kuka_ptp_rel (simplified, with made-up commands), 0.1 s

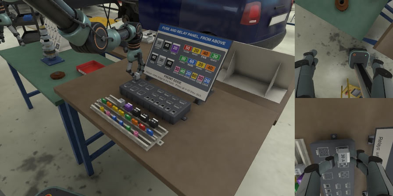R joints 37 7 48 4 -82 21, 610 -314 952, 5 -3 -100, 90 -43 6, 21, tips 0 -19 144, 12 19 146, -12 19 146. L joints 22 21 92 22 -114 91, 514 361 1083, 0 0 -100, 0 -100 0, 126, tips 0 75 145, 12 -74 147, -12 -74 147. Torso joints 931. Base. Camera -226 -625 1442, 78 23 -59, 29 -96 1

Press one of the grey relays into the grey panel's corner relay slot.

R: PTP_REL {A1 0.03, A2 -0.05, A3 -0.33, A4 -0.04, A5 0.30, A6 0.01}
R: GRIP(6.8)
